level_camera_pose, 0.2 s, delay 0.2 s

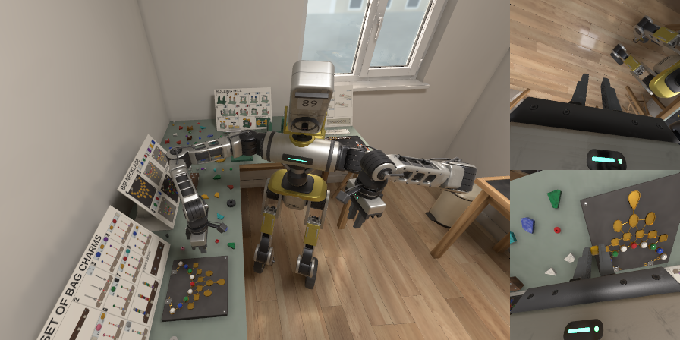R -199 773 498, 0 100 0, 9 0 -100, 15. L 294 560 452, -1 100 1, -20 -1 98, 24. Base. Camera 877, -1 63 78, 100 1 0
R450693375500600500509500400015 L573640363499600501480499598024 B500500500

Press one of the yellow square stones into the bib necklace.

R449693372500600500509500400000
